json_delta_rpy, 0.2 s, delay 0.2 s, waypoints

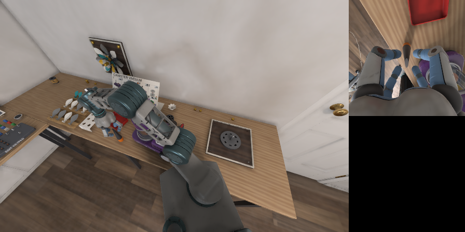R 479 450 143, 0 0 -100, -19 -98 0, 46, tips 0 -32 158, 34 0 157, 0 33 158, -34 0 157. Base. Head -12 52. Camera 13 147 786, 60 -13 -79, -21 -98 0

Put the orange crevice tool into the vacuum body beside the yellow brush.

{"arm": {"position": {"x": -0.1, "y": 0.2, "z": -37.0}, "rotation": {"roll": -0.1, "pitch": 0.1, "yaw": 0.5}, "grip": 0.16, "thumb": {"thumb_x": 0.0, "thumb_y": 9.8, "thumb_z": -3.0}, "index": {"index_x": -13.9, "index_y": 0.0, "index_z": -3.9}, "middle": {"middle_x": 0.0, "middle_y": -14.6, "middle_z": -4.8}, "ring": {"ring_x": 12.9, "ring_y": 0.0, "ring_z": -3.8}}, "head": {"pan": -0.4, "tilt": 0.0}}
